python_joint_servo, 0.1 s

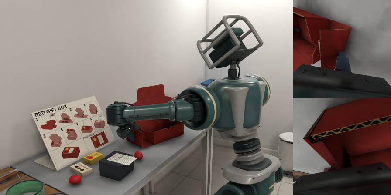R joints 84 34 -102 100 57 -68 77, 533 -130 803, 42 -1 -91, 3 100 0, 9. L joints 87 55 -105 94 109 -47 29, 514 204 821, 19 -50 -84, 3 86 -51, 0. Torso joints 324. Base. Camera -602 1022 1390, 75 -62 -23, -64 -76 -2
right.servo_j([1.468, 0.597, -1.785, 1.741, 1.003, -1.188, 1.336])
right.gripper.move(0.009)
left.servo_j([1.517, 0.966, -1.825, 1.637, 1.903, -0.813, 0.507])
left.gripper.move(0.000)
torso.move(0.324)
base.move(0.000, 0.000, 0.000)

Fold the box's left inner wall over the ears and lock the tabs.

right.servo_j([1.444, 0.592, -1.800, 1.724, 0.971, -1.160, 1.346])
right.gripper.move(0.000)
left.servo_j([1.459, 0.988, -1.753, 1.616, 2.037, -0.797, 0.399])
torso.move(0.323)
